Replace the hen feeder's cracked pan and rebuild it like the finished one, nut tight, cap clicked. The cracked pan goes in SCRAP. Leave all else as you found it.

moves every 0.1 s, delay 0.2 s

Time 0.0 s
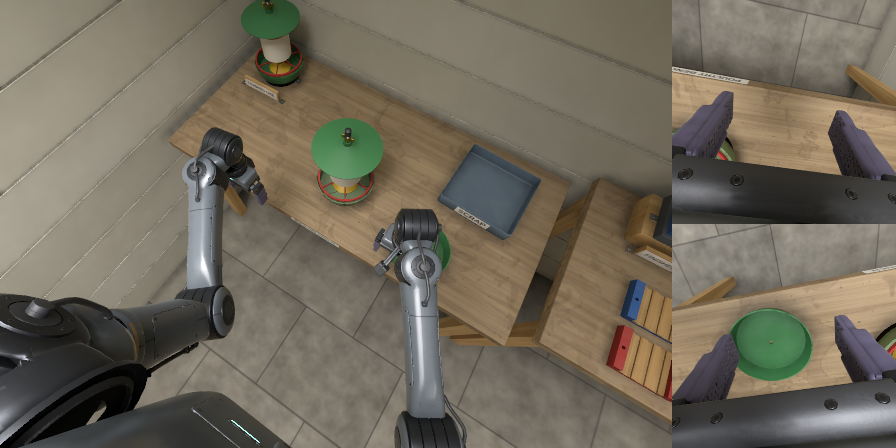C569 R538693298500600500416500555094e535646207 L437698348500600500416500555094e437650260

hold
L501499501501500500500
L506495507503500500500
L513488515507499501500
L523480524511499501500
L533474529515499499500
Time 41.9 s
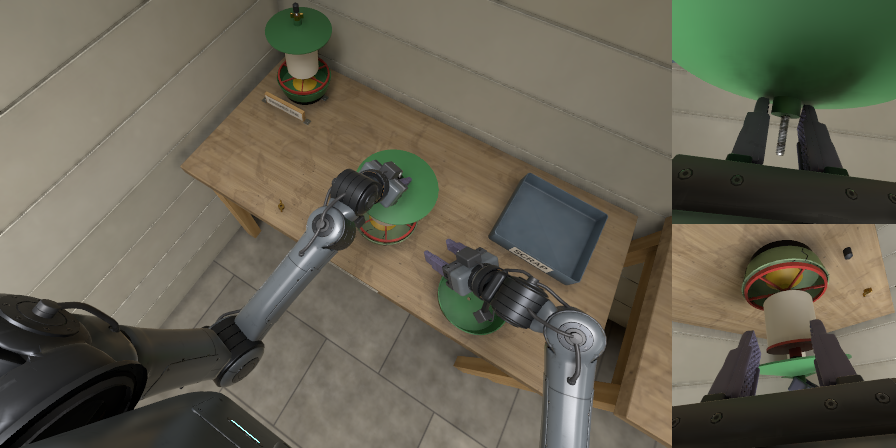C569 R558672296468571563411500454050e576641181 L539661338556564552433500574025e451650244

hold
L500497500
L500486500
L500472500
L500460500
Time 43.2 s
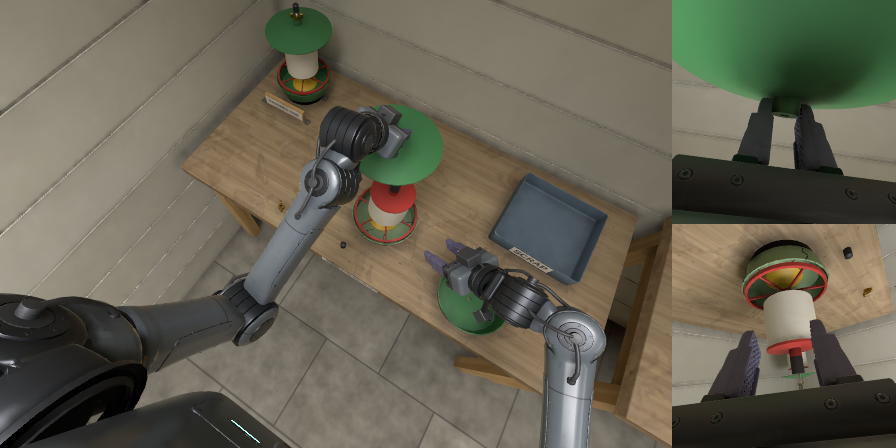C569 R558672296468571563411500454050e576641181 L532632352553565555428500570024e458646260

L468532530500491501500
L468540522500492500500
L470544516500493500500
L471546513500493500500
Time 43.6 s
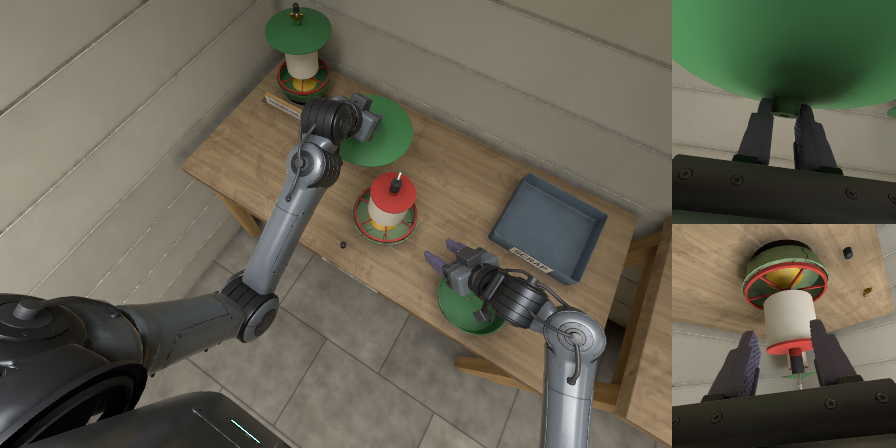C569 R558672296468571563411500454050e576641181 L519643367545565561420500560024e458646262

L470544513500492500500
L470544513500492500500e495503490
L470544513500493500500
L470544513500493500500
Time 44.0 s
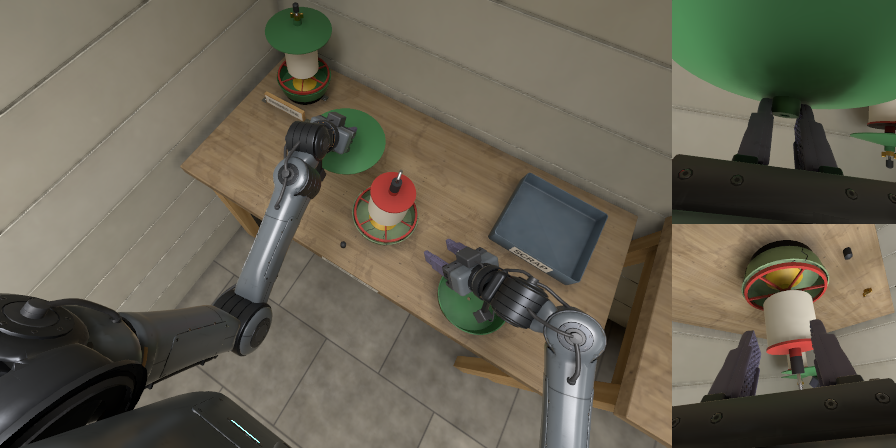C569 R558672296468571563411500454050e576641181 L506663374538566565414500551024e455648256

L469544514500493500500
L470543514501493500500
L471543513501493500500
L470544513500493500500
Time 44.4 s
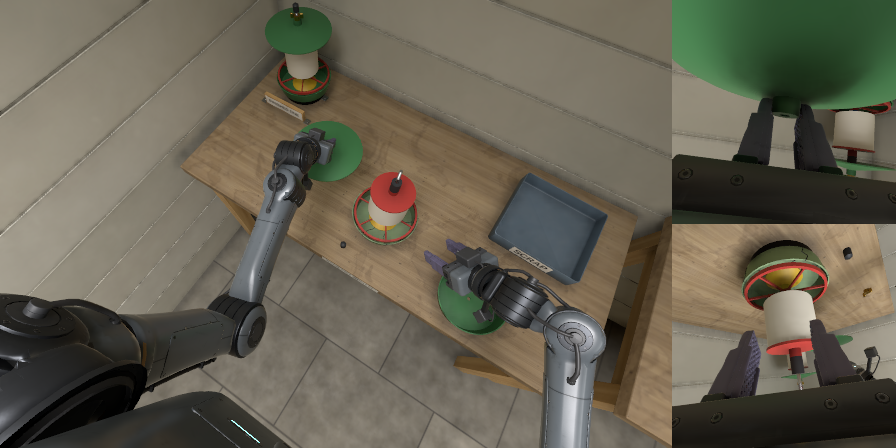C569 R558672296468571563411500454050e576641181 L493683380531565569409500541024e452649255

L470543513500493500500
L474542512501493500500
L480541509501495500500
L488537505500497500500
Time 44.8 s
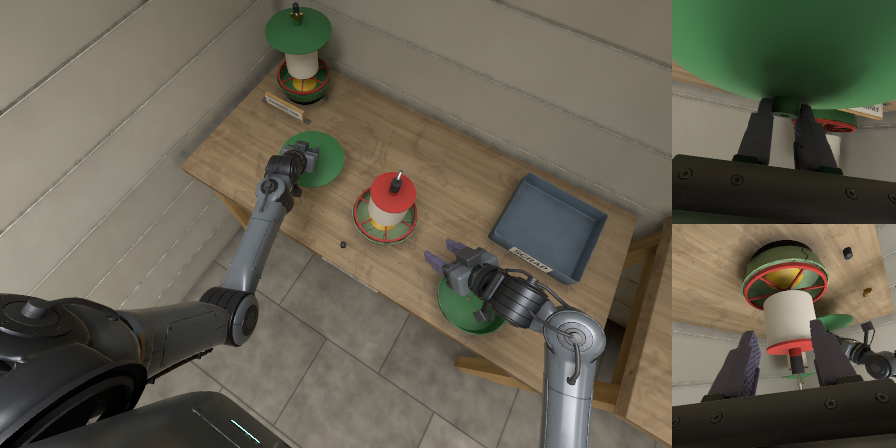C569 R558672296468571563411500454050e576641181 L480702386524565572405500531024e449649259

L495530502
L500520500
L500513500
L500506500
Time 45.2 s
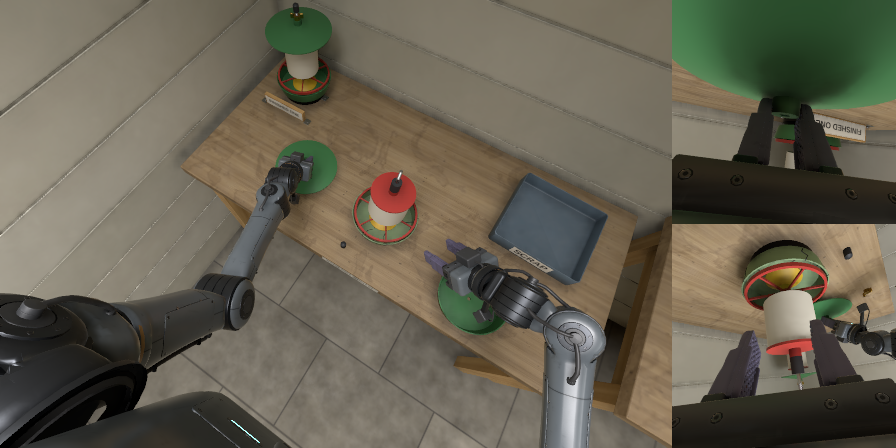C569 R558672296468571563411500454050e576641181 L476717388521564574404500528024e447648265

L500501500
hold
hold
hold
R500500500 L500500500500500500522
